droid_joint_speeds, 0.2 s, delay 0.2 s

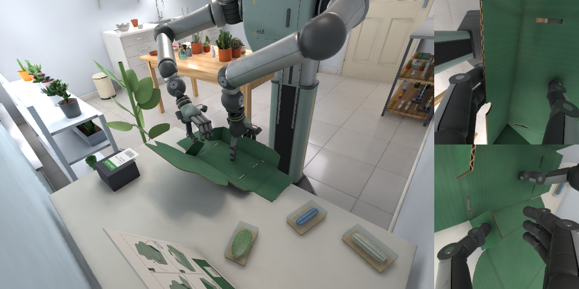R joints 69 54 -94 109 -33 1 42, 511 -81 887, 19 67 -72, -13 74 66, 48, tips 0 -33 145, 23 33 147, 0 33 146, -23 33 146. L joints 88 13 -115 99 -67 8 -9, 393 42 835, -25 2 -97, 97 -7 -25, 70, tips 0 76 145, 23 -19 149, 0 -12 147, -23 -25 149. Torso joints 770. Base. Camera 999 487 1386, -58 -57 -58, -66 75 -9

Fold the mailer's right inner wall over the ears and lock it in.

[-0.24, 0.79, -0.07, 0.78, 0.37, -0.50, -0.19, 0.61, 0.000, 0.000, 0.000, 0.000, 0.000, 0.000, 0.000, 0.000, 0.000, 0.000, 0.000, 0.000, 0.00, 0.00, 0.00, 0.00, 0.00, 0.00, 0.00, 0.56, 0.000, 0.000, 0.000, 0.000, 0.000, 0.000, 0.000, 0.000, 0.000, 0.000, 0.000, 0.000, -0.001, 0.000, 0.000, 0.00]
